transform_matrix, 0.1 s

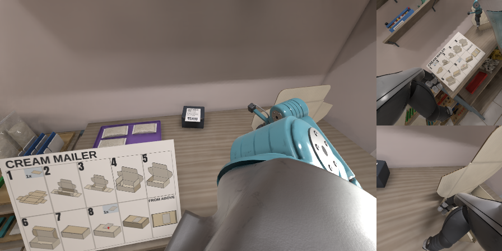R 90 -575 117, 36 18 -92, -25 -93 -28, 74, tips 15 2 124, 21 92 125, 4 92 125. L 379 242 305, 6 -12 -99, -46 88 -14, 49, tips 15 -15 124, 21 -79 125, 4 -79 126. Base. Head -62 40. Camera 109 -75 568, 36 -68 -64, -88 -47 0
right matrix: 0.900 -0.254 0.355 0.090 -0.332 -0.926 0.181 -0.575 0.283 -0.281 -0.917 0.117; gripper: 0.074; thumb: 0.015 0.002 0.124; index: 0.021 0.092 0.125; middle: 0.004 0.092 0.125
left matrix: -0.884 -0.463 0.058 0.379 -0.467 0.876 -0.124 0.242 0.007 -0.137 -0.991 0.305; gripper: 0.049; thumb: 0.015 -0.015 0.124; index: 0.021 -0.079 0.125; middle: 0.004 -0.079 0.126
base: 0.000 0.000 0.000
head: -1.082 0.699

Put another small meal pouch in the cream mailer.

right matrix: 0.932 -0.104 0.347 0.143 -0.207 -0.939 0.275 -0.560 0.297 -0.329 -0.897 0.117; index: 0.021 0.091 0.125
left matrix: -0.884 -0.463 0.057 0.380 -0.467 0.876 -0.124 0.242 0.007 -0.137 -0.991 0.305
